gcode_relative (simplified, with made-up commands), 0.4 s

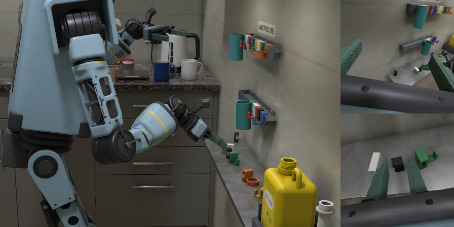R 486 -169 57, 81 -13 -58, -15 -99 1, 29. L 456 264 369, 59 -80 -7, -80 -59 -9, 110. Base. Camera -166 -1626 572, 30 92 -25, 95 -30 2

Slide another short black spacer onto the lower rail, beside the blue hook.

T1 G91 G1 X2.9 Y-0.2 Z-4.2
